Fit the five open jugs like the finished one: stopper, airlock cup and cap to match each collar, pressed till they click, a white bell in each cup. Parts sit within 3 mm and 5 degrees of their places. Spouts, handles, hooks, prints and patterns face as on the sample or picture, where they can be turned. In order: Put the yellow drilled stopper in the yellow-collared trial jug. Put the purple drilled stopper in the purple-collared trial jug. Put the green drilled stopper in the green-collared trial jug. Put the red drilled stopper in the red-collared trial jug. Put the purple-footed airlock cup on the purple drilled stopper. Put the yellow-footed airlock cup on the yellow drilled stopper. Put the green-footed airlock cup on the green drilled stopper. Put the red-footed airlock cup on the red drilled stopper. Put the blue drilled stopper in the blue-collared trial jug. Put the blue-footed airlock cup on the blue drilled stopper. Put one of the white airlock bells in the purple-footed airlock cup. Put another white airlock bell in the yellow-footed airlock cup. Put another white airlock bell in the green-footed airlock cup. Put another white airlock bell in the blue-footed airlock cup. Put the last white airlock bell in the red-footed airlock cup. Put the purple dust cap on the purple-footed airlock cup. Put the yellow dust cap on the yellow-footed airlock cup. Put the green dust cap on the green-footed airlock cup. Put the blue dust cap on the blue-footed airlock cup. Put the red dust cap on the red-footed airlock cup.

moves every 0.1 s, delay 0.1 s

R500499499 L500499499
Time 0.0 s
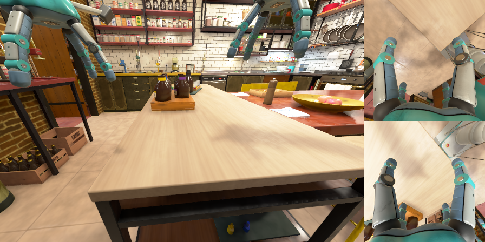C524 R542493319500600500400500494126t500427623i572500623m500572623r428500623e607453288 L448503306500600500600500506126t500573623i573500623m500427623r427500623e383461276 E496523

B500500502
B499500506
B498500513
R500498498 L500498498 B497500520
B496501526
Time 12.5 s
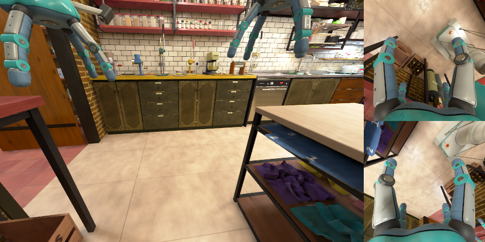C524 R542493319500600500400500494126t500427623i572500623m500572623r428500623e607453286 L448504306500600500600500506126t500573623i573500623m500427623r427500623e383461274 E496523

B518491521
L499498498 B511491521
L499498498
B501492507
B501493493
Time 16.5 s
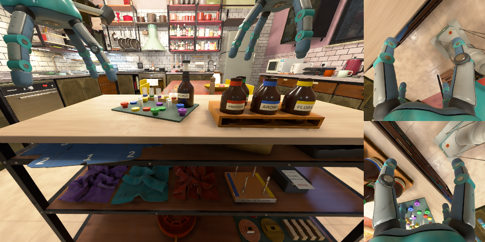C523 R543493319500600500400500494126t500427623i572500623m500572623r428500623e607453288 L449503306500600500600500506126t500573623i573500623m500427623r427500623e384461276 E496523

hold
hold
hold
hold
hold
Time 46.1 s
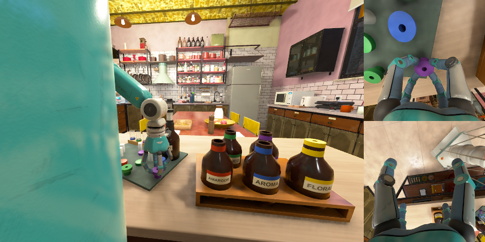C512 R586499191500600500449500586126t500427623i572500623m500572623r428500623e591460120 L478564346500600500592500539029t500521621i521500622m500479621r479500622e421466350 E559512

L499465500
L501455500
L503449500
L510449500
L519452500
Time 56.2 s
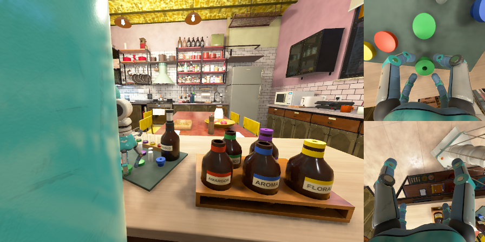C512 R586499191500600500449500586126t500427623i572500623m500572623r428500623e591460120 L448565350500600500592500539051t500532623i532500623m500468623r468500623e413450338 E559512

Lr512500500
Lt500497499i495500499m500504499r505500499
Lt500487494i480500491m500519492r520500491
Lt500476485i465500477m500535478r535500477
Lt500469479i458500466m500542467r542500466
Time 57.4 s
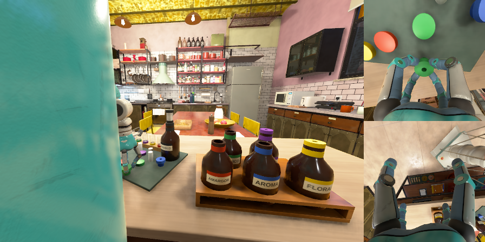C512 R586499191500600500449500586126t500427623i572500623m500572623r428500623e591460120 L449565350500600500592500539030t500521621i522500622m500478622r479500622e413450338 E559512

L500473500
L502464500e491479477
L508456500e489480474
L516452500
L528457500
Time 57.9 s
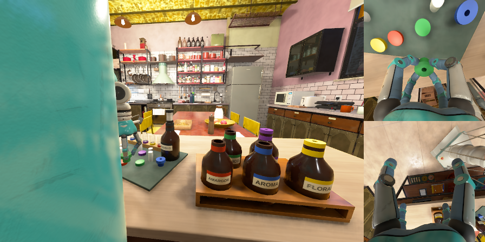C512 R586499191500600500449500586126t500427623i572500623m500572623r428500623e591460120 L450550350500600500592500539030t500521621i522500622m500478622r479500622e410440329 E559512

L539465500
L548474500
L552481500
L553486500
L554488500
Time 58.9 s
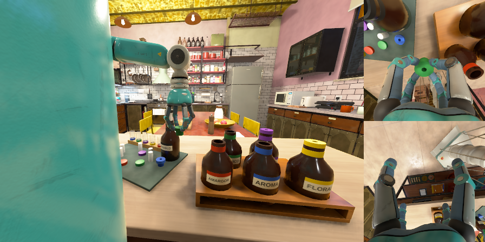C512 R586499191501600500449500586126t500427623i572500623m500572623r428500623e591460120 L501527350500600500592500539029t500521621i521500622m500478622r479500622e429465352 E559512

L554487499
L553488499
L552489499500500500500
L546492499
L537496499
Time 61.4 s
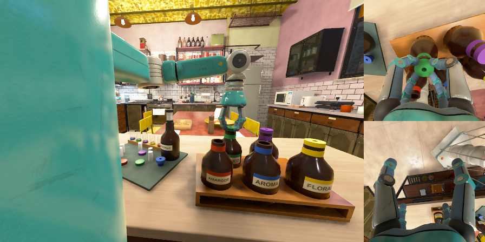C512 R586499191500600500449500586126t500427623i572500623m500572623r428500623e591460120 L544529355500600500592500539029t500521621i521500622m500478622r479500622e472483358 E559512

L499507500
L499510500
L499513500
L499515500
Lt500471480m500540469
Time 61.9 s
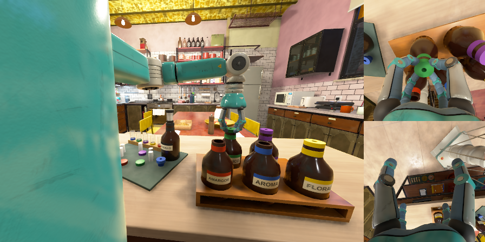C512 R586499191501600501449500586126t500427623i572500623m500572623r428500623e591461120 L544530355501600500592499539029t500521621i522500621m500478621r479500621e472484358 E559512

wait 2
L499506500t500484492i476500487m500524488r524500487
L499499500t500500501i499500500m500501500r501500500
L499498500t500502500i501500500m500499500r499500500
Lt500503500i502500500m500498500r498500500
Lt500503500i503500500m500498500r498500500
L499498500t500507500i507500500m500494500r493500500
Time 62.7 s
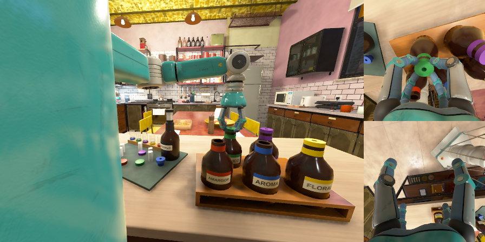C512 R586499191500600500449500586126t500427623i572500623m500572623r428500623e591460120 L544529355500600500592500539035t500524622i524500622m500475622r476500622e472483358 E559512

L500489500t500508501i508500501m500493501r491500501
L500478500t500506501i506500501r493500501
L498467500t500503501
L494460500
L484457502t500501500i501500500
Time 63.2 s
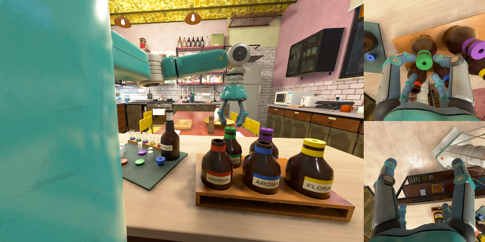C512 R586499191500600500449500586126t500427623i572500623m500572623r428500623e591460120 L543521355500600500592500539050t500532623i531500623m500469623r468500623e472480358 E559512

L471460505e474475502
L458472508m500499500e459472501
L449486510e450482500
L445497510e446489497
R499499500 L446503510e445487492
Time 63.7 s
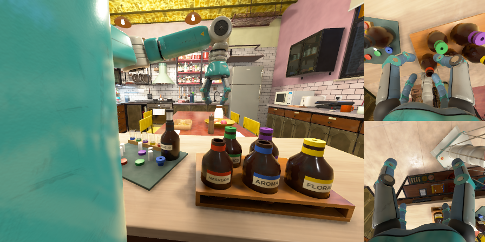C512 R586499191500600500449500586126t500427623i572500623m500572623r428500623e591460120 L526505358500600500592500539051t500533623i532500623m500468623r468500623e456468359 E559512

L446505510e445483486
L445504510
L445504510
L446504510
L446504510
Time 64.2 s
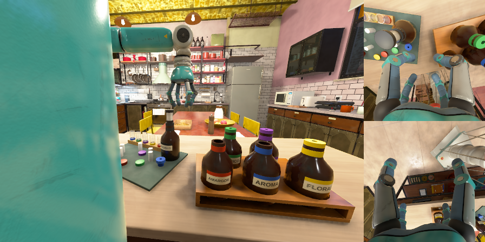C512 R586499191500600500449500586126t500427623i572500623m500572623r428500623e591460120 L497508364500600500592500539052t500533623i532500623m500468623r468500623e426459350 E559512

L445504510
L445504510
L445504510
L445504511e479486469
L446504511e482490472
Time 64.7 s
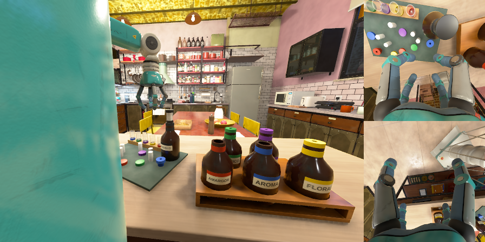C512 R586499191500600500449500586126t500427623i572500623m500572623r428500623e591460120 L468511369500600500592500539052t500533623i532500623m500468623r468500623e408445331 E559512

L445504510e484492474
L445505510501500501500
L446505512
L448505514
L447506515
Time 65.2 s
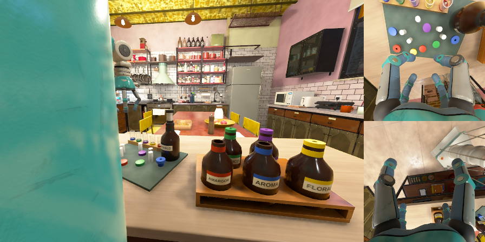C512 R586499191500600500449500586126t500427623i572500623m500572623r428500623e591461120 L439514376500600500592500539052t500533623i532500623m500468623r468500623e400441318 E559512

L447508513
L450515508
L455525503
L465537501
L478546501
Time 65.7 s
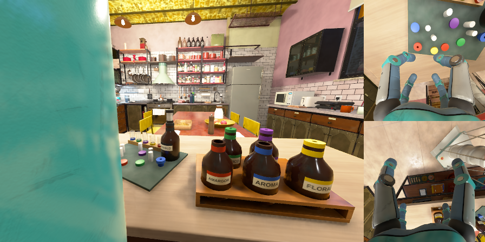C512 R586499191500600500449500586126t500427623i572500623m500572623r428500623e591461120 L412522381501600500592499539052t500533623i532500623m500468623r468500623e397443316 E559512

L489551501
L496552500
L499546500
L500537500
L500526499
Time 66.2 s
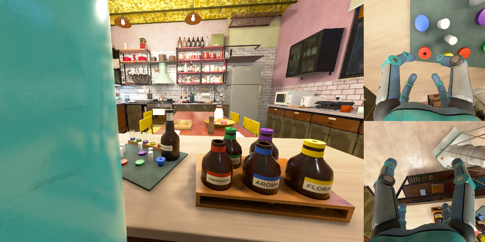C512 R586499191500600500449500586126t500427623i572500623m500572623r428500623e591460120 L406549382501600500592500539052t500533623i532500623m500468623r468500623e400450326 E559512

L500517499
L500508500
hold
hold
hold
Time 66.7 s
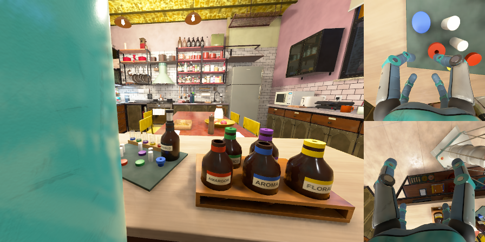C512 R586499191500600500449500586126t500427623i572500623m500572623r428500623e591461120 L406558382501600500592499539052t500533623i532500623m500468623r468500623e403453331 E559512

L505499501500498500500
L511499503500496500500
L517499506500495500500
L518498507500495500500
L516498506500496500500
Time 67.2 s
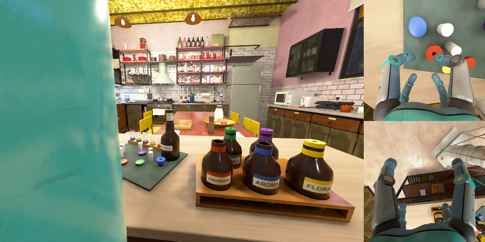C512 R586499191500600500449500586126t500427623i572500623m500572623r428500623e591461120 L410558383500600500590500544052t500533623i532500623m500468623r468500623e404453332 E559512

L511499503500496500500
L505499501500497500500
hold
hold
hold
L500505500t500497500i495500499m500504500r505500499
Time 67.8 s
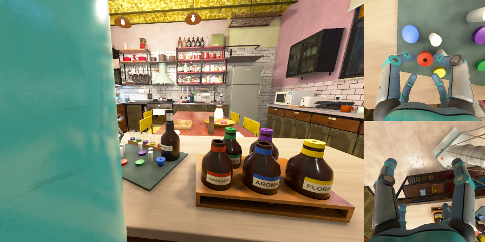C512 R586499191500600500449500586126t500427623i572500623m500572623r428500623e591461120 L415557385500600500587500549052t500533623i532500623m500468623r468500623e406453334 E559512

L501511501500499500500t500488496i482500494m500518495r519500494
L501514501t500495499i492500498m500507498r508500498
L500514500500499500500t500502501i504500501m500497501r496500501
L500511500
L500506500500499500500
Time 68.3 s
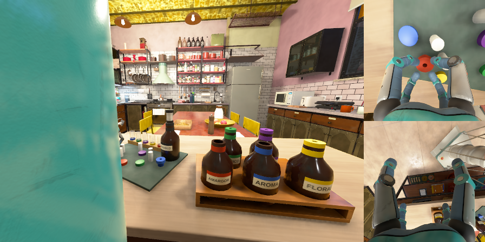C512 R586499191500600500449500586126t500427623i572500623m500572623r428500623e591460120 L416563385500600500587500550037t500526622i523500621m500476621r477500621e408456338 E559512

L500502500
hold
hold
Lt500496500i497500500m500504500r504500500
Lt500489500i489500500m500511500r511500500
Lt500491500i491500500m500509500r509500500
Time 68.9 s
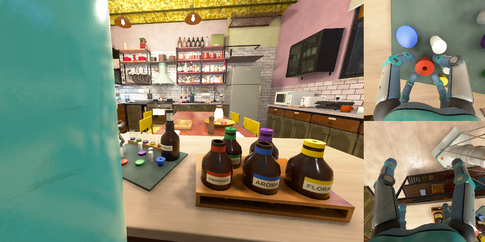C512 R586499191500600500449500586126t500427623i572500623m500572623r428500623e591461120 L416565385500600500586500551047t500530623i531500623m500470623r469500623e409457339 E559512

Lt500491497i487500496m500513496r513500496
Lt500481489i473500485m500529483r528500484
Lt500470480i461500471m500541468r540500469
Lt500469478i460500468m500542465r542500466
Lt500470480i461500470m500541468r540500468
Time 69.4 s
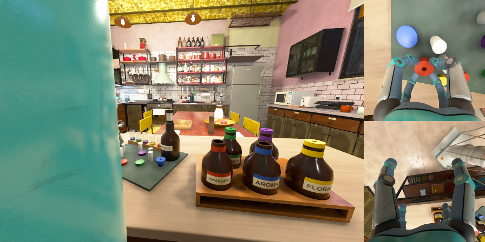C512 R586499191500600500449500586126t500427623i572500623m500572623r428500623e591461120 L416565385500600500586500551032t500522622i522500622m500477622r477500622e409457339 E559512

Lt500473482i464500474m500538472r538500472
Lt500478488i470500482m500532480r531500481
Lt500479488i471500483m500531481r530500482
L500498500
L500492500
L500484499e491494489
L501473498e487490483
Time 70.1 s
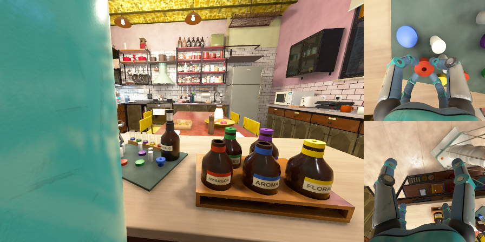C512 R586499191500600500449500586126t500427623i572500623m500572623r428500623e591460120 L416564385500600500586500551031t500522622i522500621m500477622r477500622e409456338 E559512

L505465497e486488480
L516461492e487485478
L528462485
L537468479
L543477476
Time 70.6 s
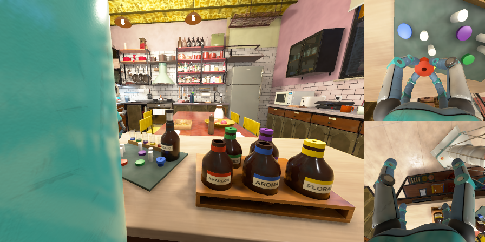C512 R586499191501600500449500586126t500427623i572500623m500572623r428500623e591460120 L423547382500600500586500551031t500522622i522500621m500477622r477500622e402449328 E559512

L547483475
L548487474
L547488474e502501503
L547487473499500499500
L548487474
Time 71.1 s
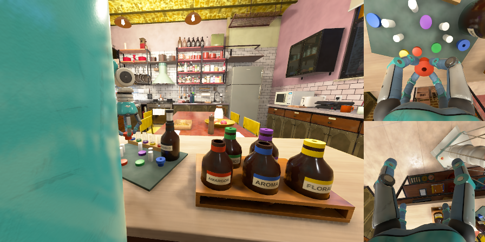C512 R586499191500600500449500586126t500427623i572500623m500572623r428500623e591460120 L447537368499600500586500551031t500522622i522500621m500477622r477500622e403445326 E559512

L548488474
L548487474
L547487473
L547487473
L547488474
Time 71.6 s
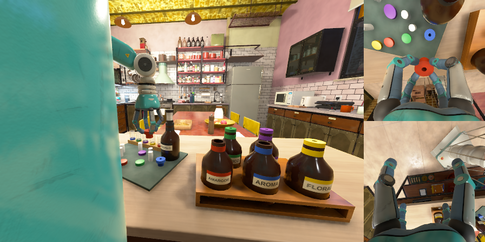C512 R586499191501600500449500586126t500427623i572500623m500572623r428500623e591460120 L473531354500600500586500550031t500522622i522500621m500477622r477500622e409449334 E559512

L548488474
L548487473
L547487473
L547487473e551518526
L547488474e556514521
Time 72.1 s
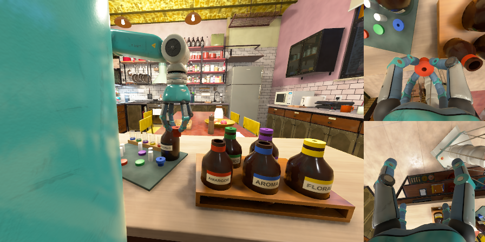C512 R586499191501600500449500586126t500427623i572500623m500572623r428500623e591460120 L498524339500600501586500550031t500522622i522500621m500477622r477500622e428460351 E559512

L546488474
L540492477
L533495481
L521501488
L511505493
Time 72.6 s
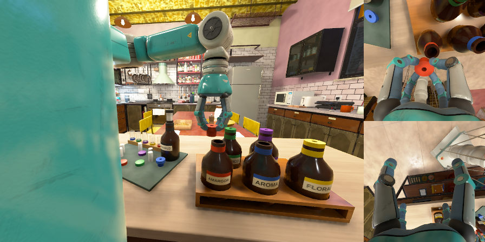C512 R586499191500600500449500586126t500427623i572500623m500572623r428500623e591461120 L521520327500600501586500551031t500522622i522500621m500477622r477500622e456467358 E559512

L503504497499500499500
L500501499
L499499499500500500500
hold
hold
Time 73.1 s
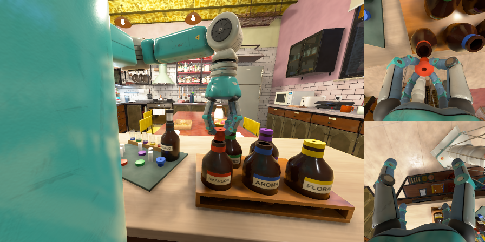C512 R586499191500600500449500586126t500427623i572500623m500572623r428500623e591461120 L524522325500600500586500551031t500522622i522500621m500477622r477500622e460469358 E559512

L500500504
L501501508
L502502511
L502503512
L501504509
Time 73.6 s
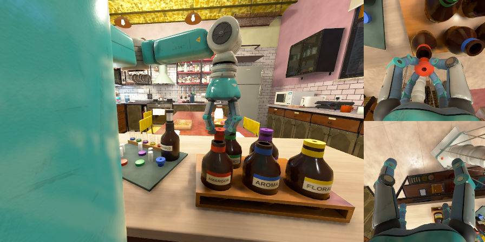C512 R586499191500600500449500586126t500427623i572500623m500572623r428500623e591461120 L525523328500600500586500551031t500522622i522500621m500477622r477500622e459469358 E559512

L500504505
L500503501
L500503500
L500504499
L499506499
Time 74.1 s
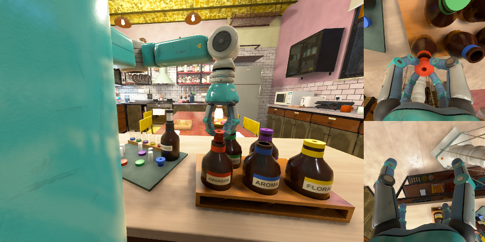C512 R586499191500600500449500586126t500427623i572500623m500572623r428500623e591461120 L525525330500600500586500551031t500522622i522500621m500477622r477500622e459470359 E559512

L499508499
L499508500
L499507500
L499506499
L499507499t500478487i469500481m499533479r532500479
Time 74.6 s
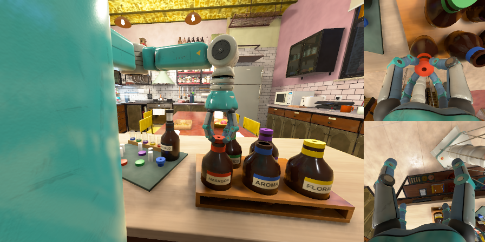C512 R586499191500600500449500586126t500427623i572500623m500572623r428500623e591461120 L525529330500600500586500551031t500522622i522500621m500477622r477500622e459472359 E559512

L499510500t500475485i466500477m499536475r536500475
L499513500t500472482i463500473m499539471r539500471
L499515500t500471480i461500470m500540468r540500469
L499514500m500540469
hold
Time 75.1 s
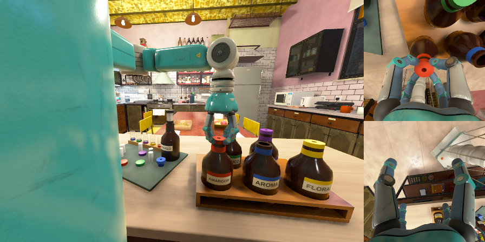C512 R586499191501600501449500586126t500427623i572500623m500572623r428500623e591461120 L526530331501600501586499551031t500521621i522500621m500477621r478500621e459473359 E559512

hold
L499505500t500484492i477500488m500524488r523500488
L499499500t500501500i499500500m500501500r501500500
L499498500t500501500i501500500m500499500r499500500
Lt500502500i502500500m500498500r498500500
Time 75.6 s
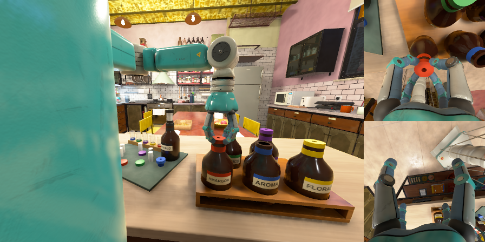C512 R586499191500600500449500586126t500427623i572500623m500572623r428500623e591461120 L525530330500600500586500550032t500522621i523500621m500476621r477500621e459472359 E559512

Lt500503500i502500500m500498500r498500500
L499498500t500506500i505500500m500495500r495500500
L499490500t500508501i507500501m500494501r493500501
L499480500t500506501
L497470503i504500501r496500501
L493464508500501500500t500501501i502500501m500498501r498500501
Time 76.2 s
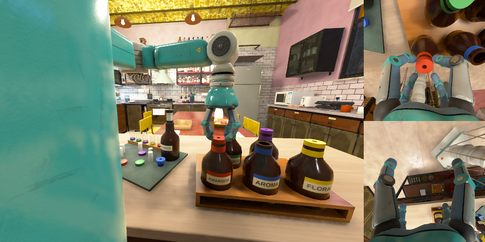C512 R586499191500600500449500586126t500427623i572500623m500572623r428500623e591460120 L525526330500600500586500551048t500531622i530500622m500470622r470500622e458471359 E559512

L483465518t500501501
L474471528500502500500t500497501i498500501m500502501r503500501
L468481535500502500500t500496499i494500499m500507499r507500499
L465489538500502500500t500484494i477500491m500523491r523500491
L464494539500502500500t500494499i493500498m500508498r508500498
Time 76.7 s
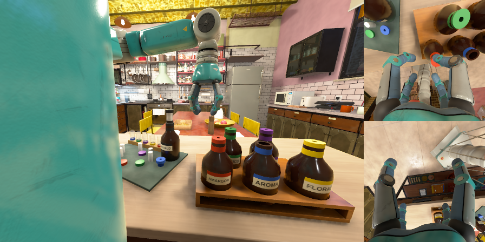C512 R586499191500600500449500586126t500427623i572500623m500572623r428500623e591461120 L515511342500600500588500548047t500530623i530500623m500470623r470500623e444463356 E559512

L464495539500502500500t500502501i504500501m500496501r496500501
L464496538501502500500
L464496538501502500500i508500503m500491503r491500503
L464496539501502501500
L464496539500502501500
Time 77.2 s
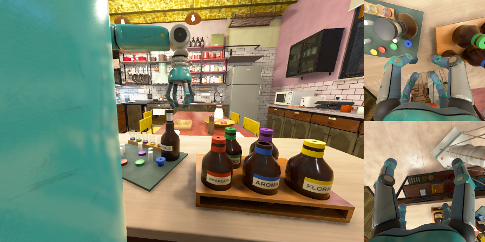C512 R586499191500600500449500586126t500427623i572500623m500572623r428500623e591461120 L496509363500600500589500545042t500528623i528500622m500473623r473500622e425457349 E559512

L464496539500502500500
L464495539501502500500
L464496539501503500500
L464496539
L464496539500502500500
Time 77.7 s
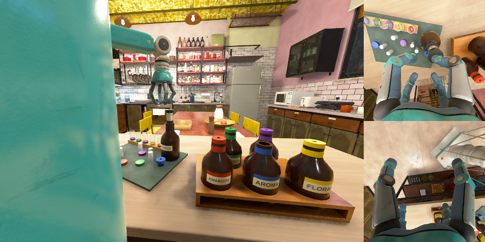C512 R586499191500600500449500586126t500427623i572500623m500572623r428500623e591461120 L477507384500600500591500542044t500529623i529500623m500471623r471500623e417454343 E559512

L464496538500502501500
L464497538501502501500
L465501538501503501500
L466510536
L469521532500502500500
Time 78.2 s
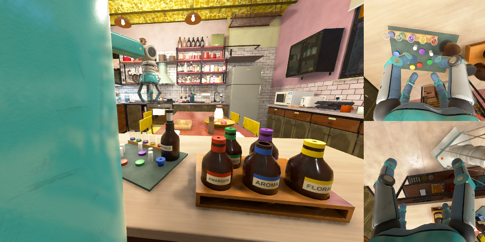C512 R586499191500600500449500586126t500427623i572500623m500572623r428500623e591461120 L458506405500600500592500538044t500529623i529500623m500471623r471500623e419455345 E559512

L478534523501502500500
L486544515501502500500
L493549507501502500500
L497550502500502500500
L499544499500502501500
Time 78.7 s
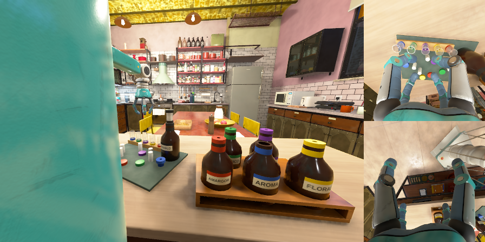C512 R586499191500600500449500586126t500427623i572500623m500572623r428500623e591461120 L448526416500600500594500535044t500529623i529500623m500471623r471500623e423462349 E559512

L499535499501502500500e506507505
L499524499e505504504
L501515500500501500500
L499508499
L499502500
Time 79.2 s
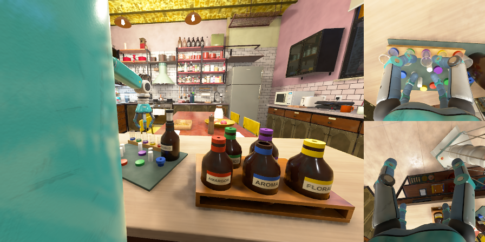C512 R586499191500600500449500586126t500427623i572500623m500572623r428500623e591460120 L448543416500600500595500532044t500529623i529500623m500471623r471500623e425466352 E559512

hold
hold
L500505496
L501512494
L500519494
